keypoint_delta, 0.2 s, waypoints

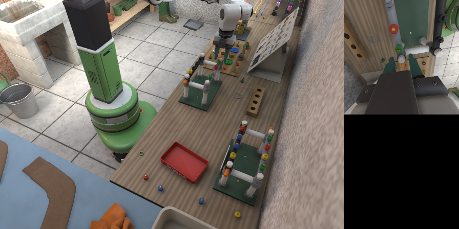R 252 662 1001, -1 100 0, -90 0 44, 39. Base. Camera 837, 1 74 68, 100 -1 0

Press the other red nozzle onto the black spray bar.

R501470500500501500500501500 B500500500
